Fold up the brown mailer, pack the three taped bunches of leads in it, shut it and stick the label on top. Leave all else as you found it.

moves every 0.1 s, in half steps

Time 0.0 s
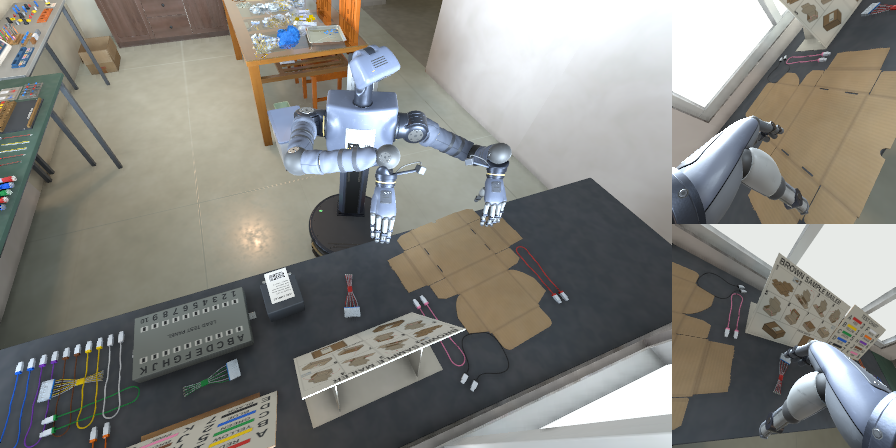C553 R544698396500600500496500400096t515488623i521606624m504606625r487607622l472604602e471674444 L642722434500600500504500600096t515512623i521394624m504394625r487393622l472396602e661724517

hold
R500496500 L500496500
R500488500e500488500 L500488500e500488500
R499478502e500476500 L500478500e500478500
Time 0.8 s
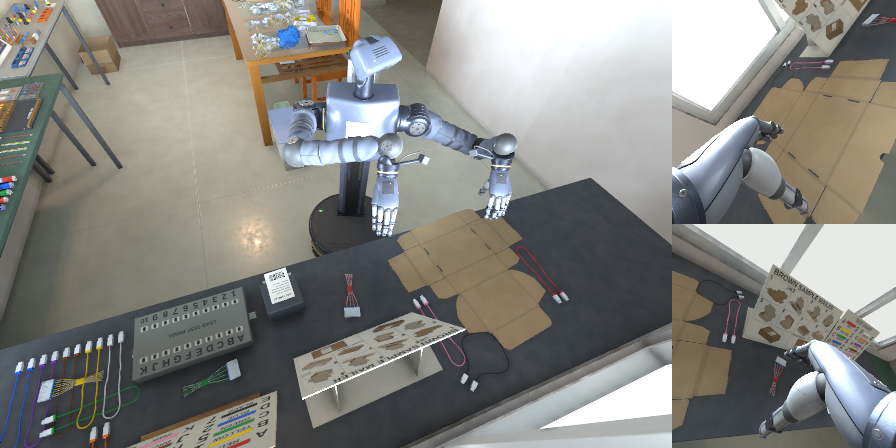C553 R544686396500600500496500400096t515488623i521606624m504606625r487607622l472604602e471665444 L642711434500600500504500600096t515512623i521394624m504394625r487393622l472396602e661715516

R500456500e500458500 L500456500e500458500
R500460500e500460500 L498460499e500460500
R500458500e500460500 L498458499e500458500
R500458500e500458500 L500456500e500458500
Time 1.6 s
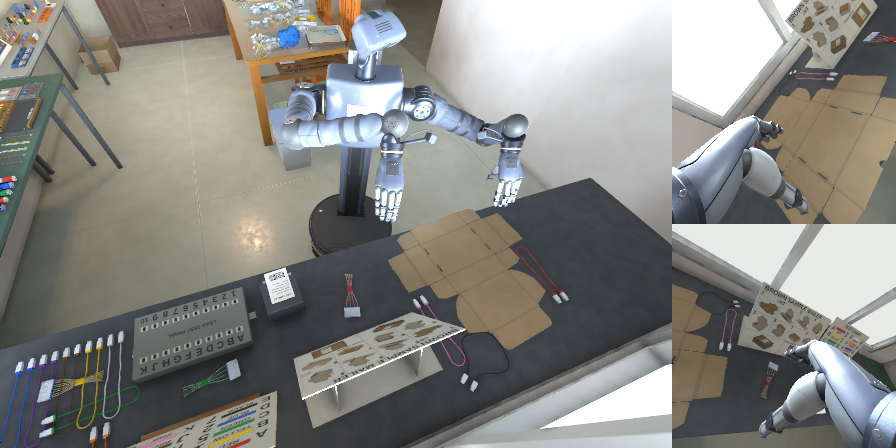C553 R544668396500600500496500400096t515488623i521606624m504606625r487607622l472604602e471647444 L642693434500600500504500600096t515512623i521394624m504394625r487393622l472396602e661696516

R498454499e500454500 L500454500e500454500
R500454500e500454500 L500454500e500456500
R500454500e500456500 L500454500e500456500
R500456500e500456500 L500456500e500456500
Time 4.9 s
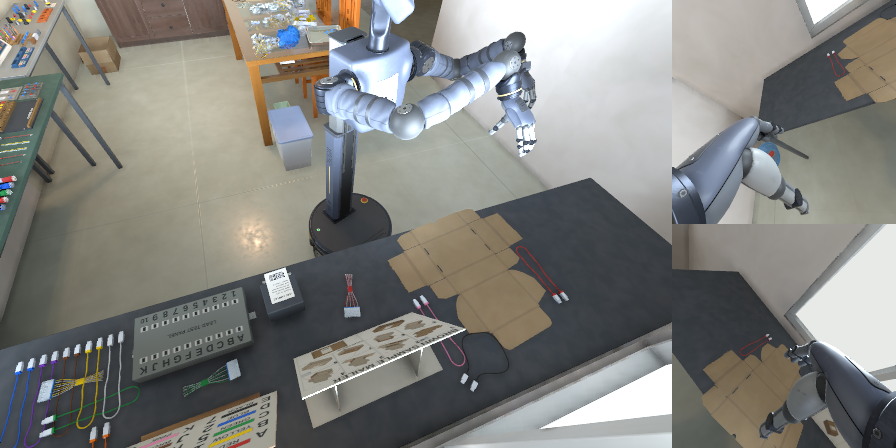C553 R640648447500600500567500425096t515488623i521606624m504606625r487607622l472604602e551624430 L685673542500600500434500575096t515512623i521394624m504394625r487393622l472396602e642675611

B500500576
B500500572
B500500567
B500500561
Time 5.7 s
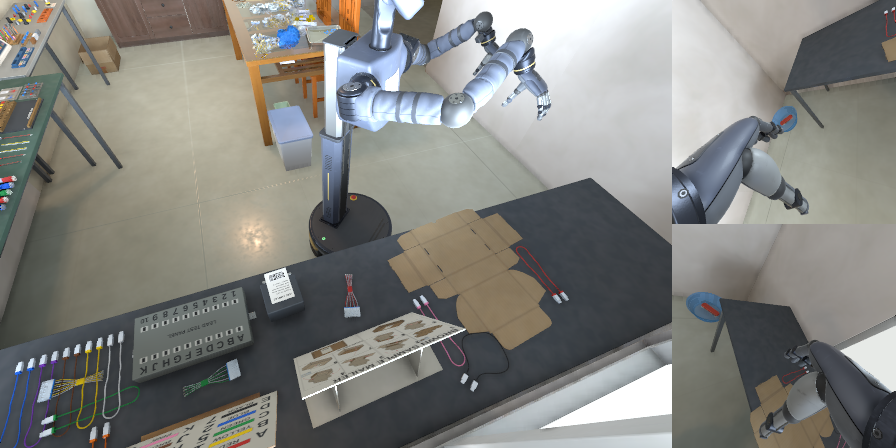C553 R665648489500600500588500452096t515488623i521606624m504606625r487607622l472604602e589624445 L675673594500600500412500548096t515512623i521394624m504394625r487393622l472396602e610675646

L499500497 B500500521
L500500496 B500500512
R499500495 B502500504
B511500500
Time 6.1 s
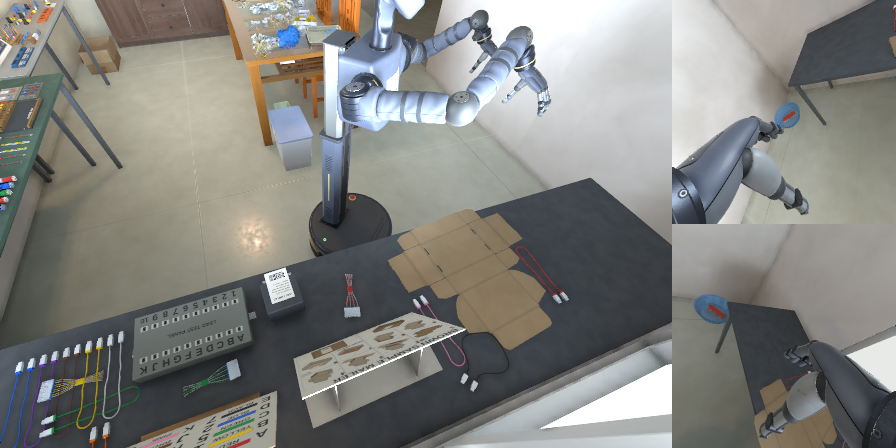C553 R667647493500600500589500455096t515488623i521606624m504606625r487607622l472604602e593624447 L674673598500600500411500545096t515512623i521394624m504394625r487393622l472396602e606675650

B525500499
B540500499
B551500499
R512506495 B558500500
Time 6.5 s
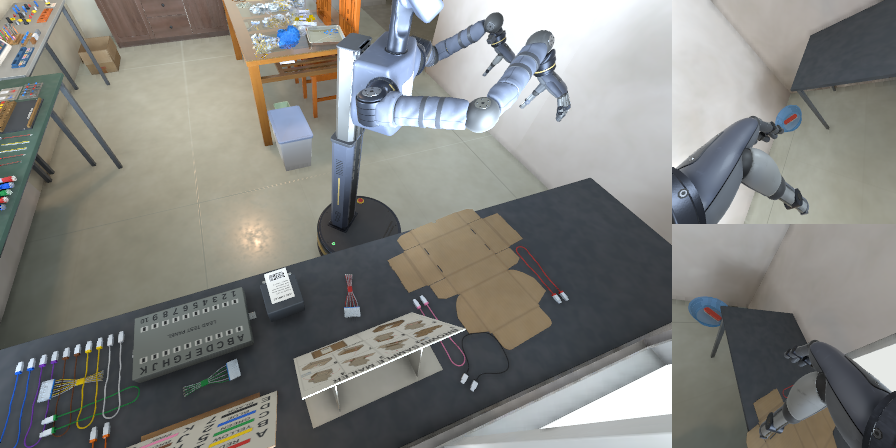C553 R683648484500600500589500455096t515488623i521606624m504606625r487607622l472604602e606624440 L690673590500600500411500545096t515512623i521394624m504394625r487393622l472396602e619675643

B560500500
L498498499 B558500500
B552500500
B543500500
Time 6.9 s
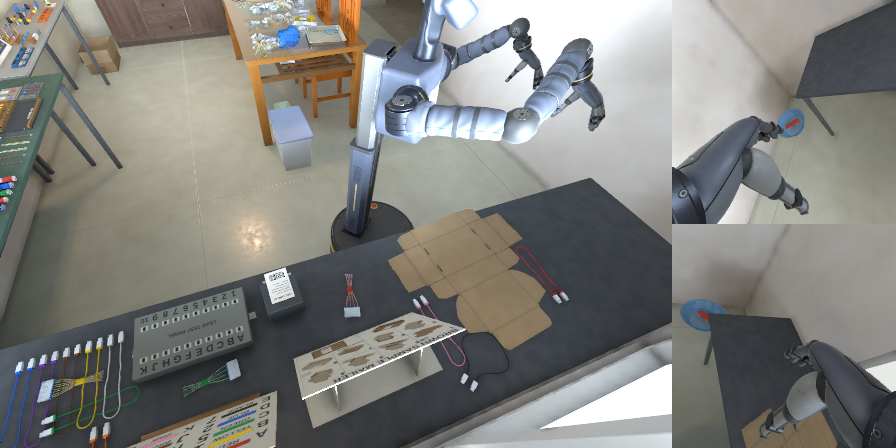C553 R704648473500600500589500455096t515488623i521606624m504606625r487607622l472604602e628624429 L711673579500600500411500545096t515512623i521394624m504394625r487393622l472396602e641674632

B529500500
B514500500
B503500495
B499500484
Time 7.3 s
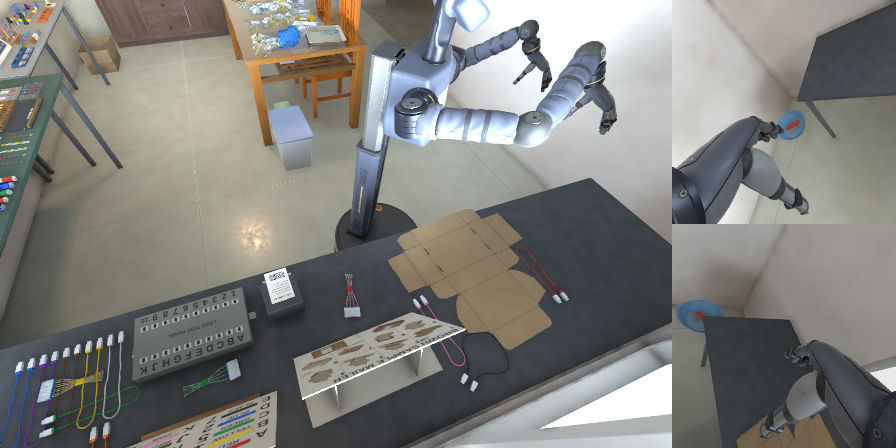C553 R709648470500600500589500454096t515488623i521606624m504606625r487607622l472604602e634624425 L717673575500600500411500546096t515512623i521394624m504394625r487393622l472396602e649674628

B499500470
R502502492 B500500457
L505502491 B500500447
R500502493 L502500492 B500500438
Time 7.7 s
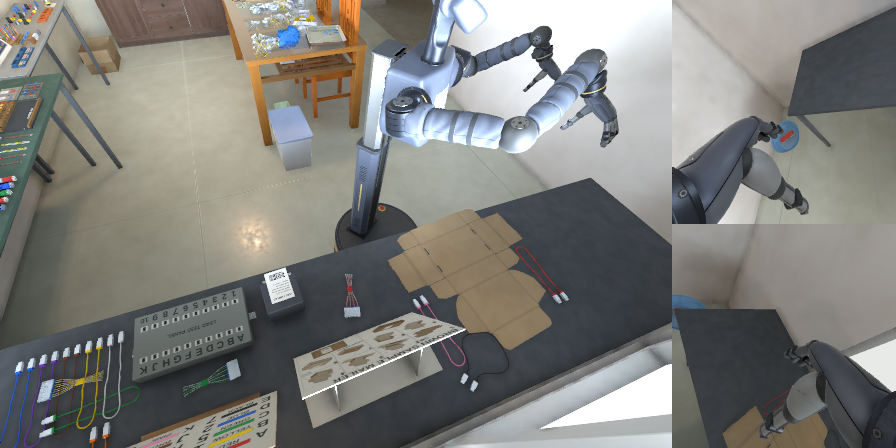C553 R701648452500600500582500442096t515488623i521606624m504606625r487607622l472604602e623624418 L723673555500600500418500558096t515512623i521394624m504394625r487393622l472396602e660674618

B500500430
B500500425
B500500423
B500500423
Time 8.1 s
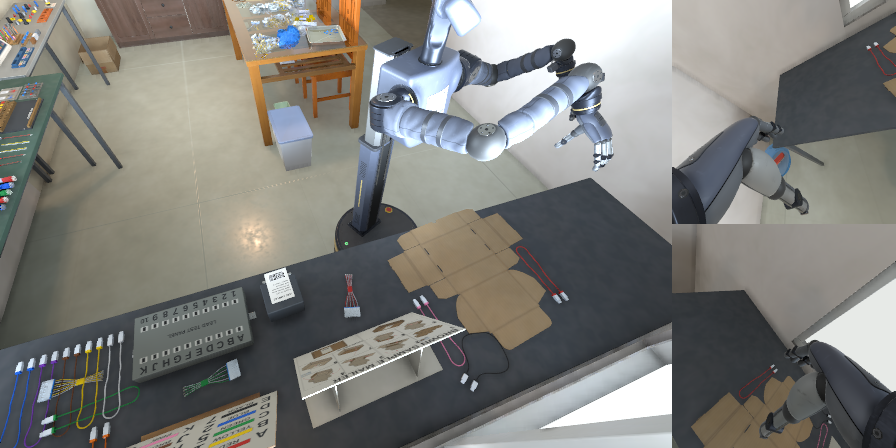C553 R682648425500600500567500426096t515488623i521606624m504606625r487607622l472604602e600625409 L727673521500600500433500574096t515512623i521394624m504394625r487393622l472396602e680674597

B500500425
B500500430
B500500437
B500500447
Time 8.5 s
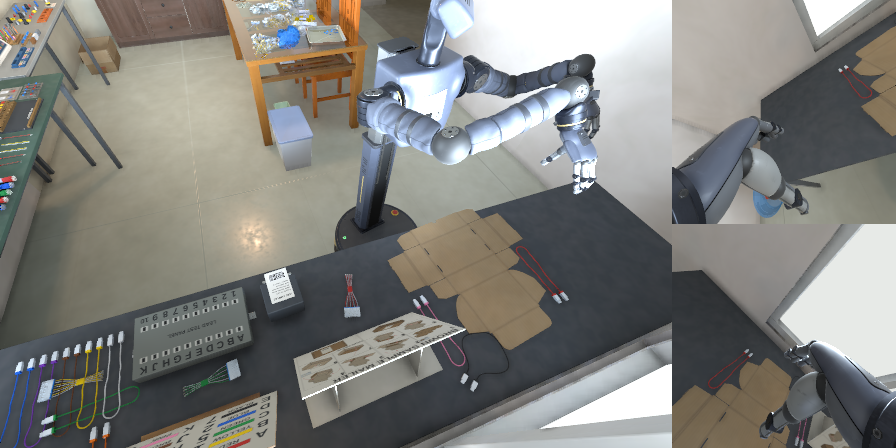C553 R661648405500600500551500414096t515488623i521606624m504606625r487607622l472604602e577625406 L724673490500600500449500586096t515512623i521394624m504394625r487393622l472396602e694674573

L501500503 B500500458
R503500502 B500500470
B500500483
R502500504 L501500505
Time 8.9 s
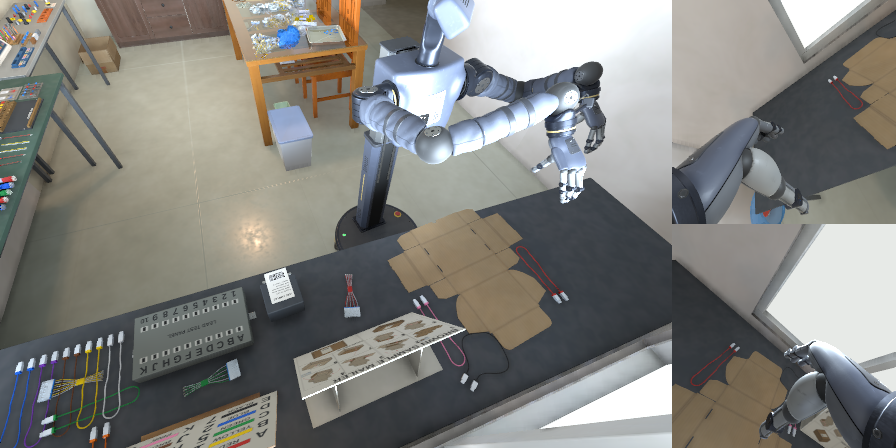C553 R653648398500600500544500410096t515488623i521606624m504606625r487607622l472604602e566625406 L722673478500600500456500590096t515512623i521394624m504394625r487393622l472396602e699674561

hold
hold
hold
hold
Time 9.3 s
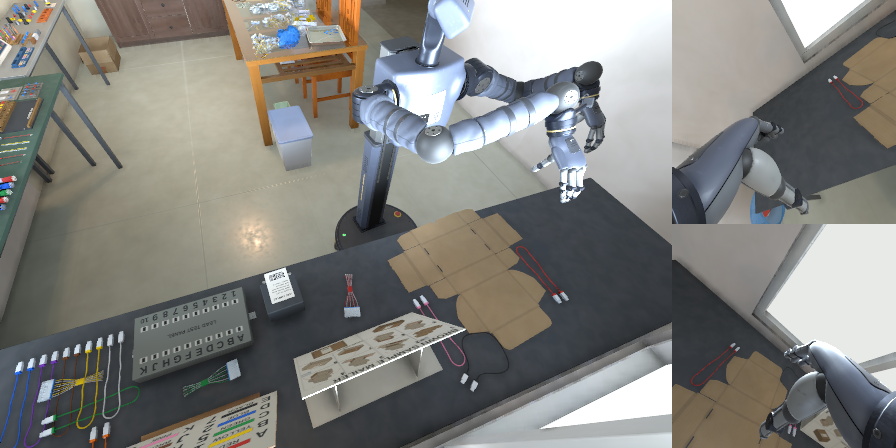C553 R653648399500600500544500410096t515488623i521606624m504606625r487607622l472604602e566625406 L722673479500600500456500590096t515512623i521394624m504394625r487393622l472396602e698674561

hold
Li499500500m500505500r500501500
Li497500500m500529496r500518501l500505503
Li496500500m501553477r501547490l503533506
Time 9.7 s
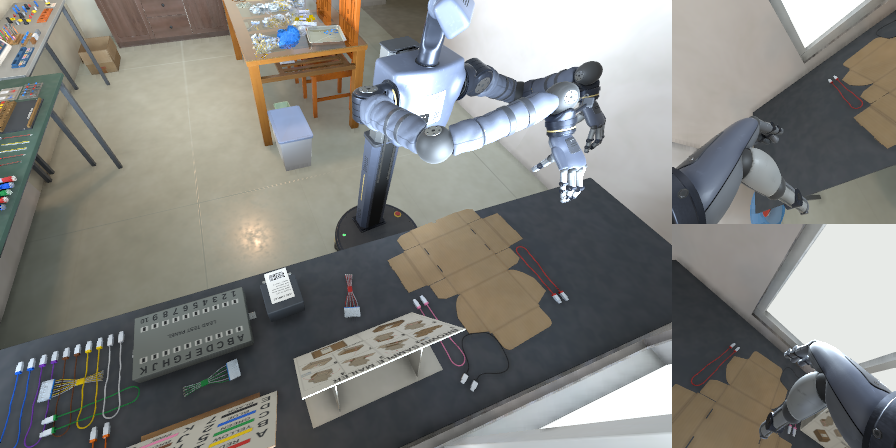C553 R653648399500600500544500410096t515488623i521606624m504606625r487607622l472604602e566625406 L722673479500600500456500590093t515512623i519394624m504414624r488405623l472399604e698674561

Li495500500m502552460r502562461l507560489
Lm502531456r502544450l507557460
Lm501510472r501517458l502529455
Lm500501489l501505473
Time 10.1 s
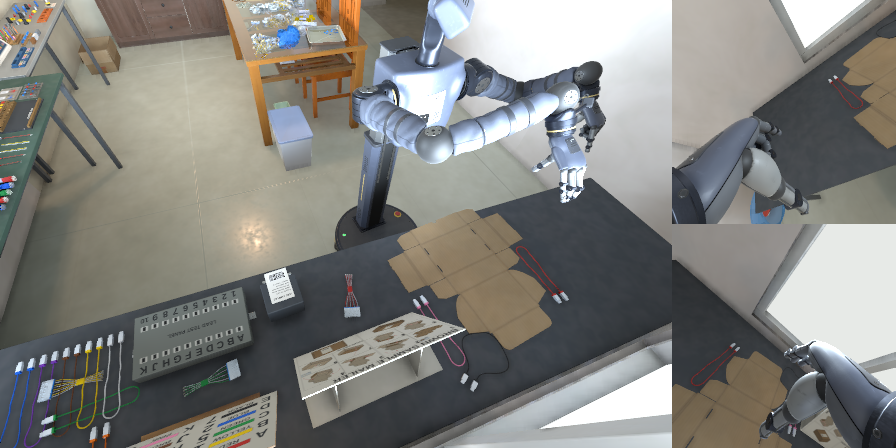C553 R653648399500600500544500410096t515488623i521606624m504606625r487607622l472604602e566625406 L722673479500600500456500590072t515512623i515395624m506456576r489460570l478462567e698674561

Lm500500497r501500494l501499492
Lr501500498l501500498
Ll501500498
Rm500498500 Lr500500499
Ri498500500m500481499r500489501l500498501 Ll500500498
Ri496500500m500456485r500458494l502476507
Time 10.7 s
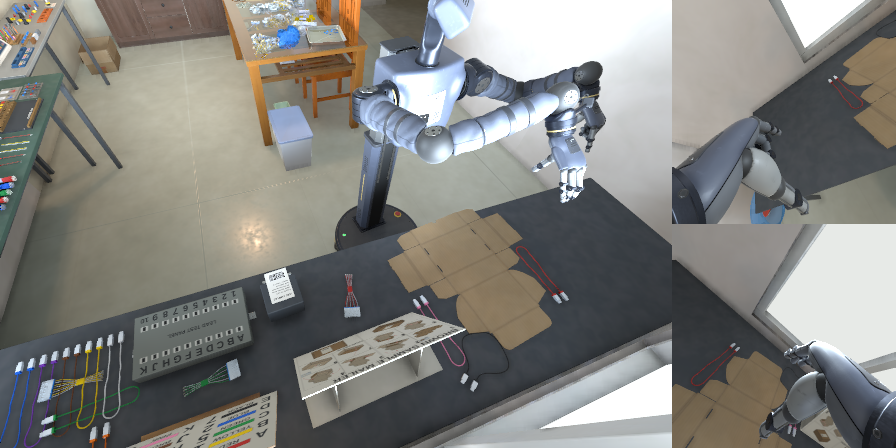C553 R653648399500600500544500410096t515488623i521606624m504601625r488604622l472604603e566625406 L722673479500600500456500590072t515512623i515395624m506456575r490460566l479462562e698674561

Ri495500500m502445462r502437467l506446496
Rm502459456r503450448l507439468 Ll500500499
Ri498500500m502483469l505462455 Ll500499499
Rl501489465
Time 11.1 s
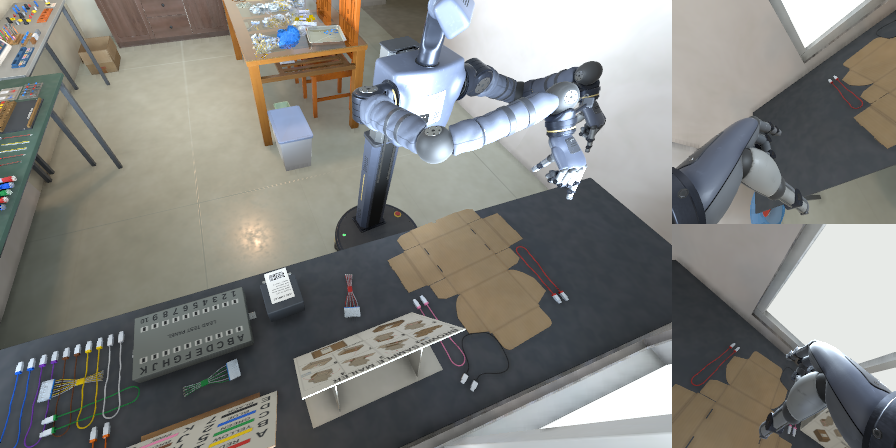C553 R653648399500600500544500410071t515488623i516604624m506544581r490540575l479538577e566625406 L722673479500600500456500590072t515512623i515395624m506456575r490460566l479461560e698674561

Rm500499494l500500486
Rm500500496r500500495l501500495
Rl501501497
Rt500502500i500499500l500501497 L498500499t500498500i500504501
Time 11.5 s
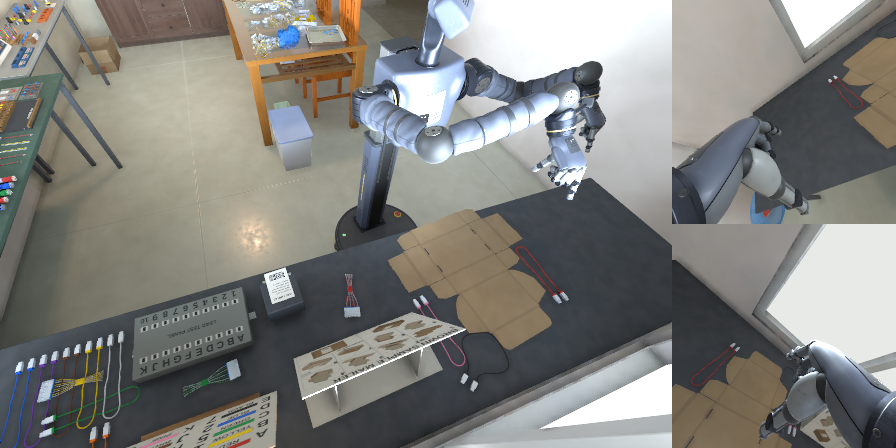C553 R653648399500600500544500410072t515488623i515606624m506544575r490540567l479538561e566625406 L722673479500600500456500590072t515512623i515395624m506456575r490460566l479461560e698674561

R487526518498498499500t500510501i500491501 L477514480500510500500t500490502i500510502
R470560540495494497500t500513501i500488501 L446530454500524500500t500491501i500510501
R458582552493492496500t500513499i500484495 L426542436500532500500t500492501i500507501
R457586554494492494500t500512493i500486489 L422544431500532500500t500495500i500504500
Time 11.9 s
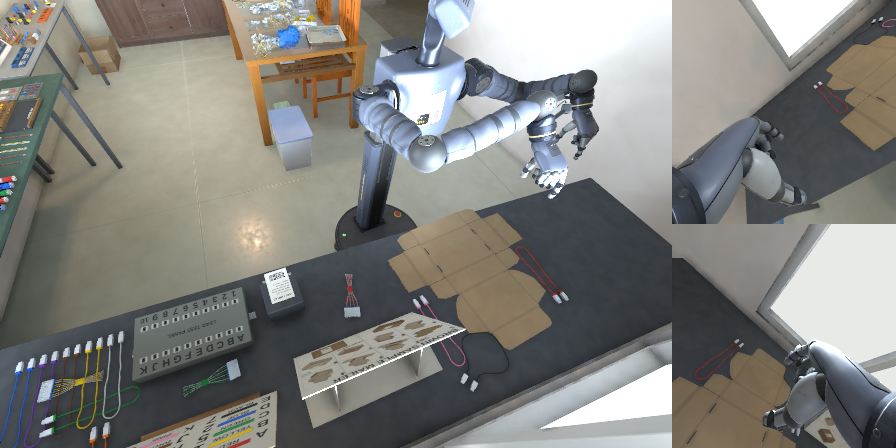C553 R648658406502600497547496412051t515501624i515591624m506544575r490540566l479539560e561631403 L713678471500600500469500595057t515503624i515405625m506456575r490460566l479461560e699674560

R458586556493492496500t500513485i500487484e466544483 L421544433500532500500t500499500i500501500
R459588557495492497500t501511485i500496493 L423544434497534501500t500493501i500508501m500500498r500500499l500500499
R461586558495492497500t500504491i500497493 L425544435497534501500t500499500i500501500m500500499r499500500l501500500e517490459
R459586557493492496500t500502498i500499500 L426544433497532501500t500493500i500506500m500500499r500500499l500500499e509520438
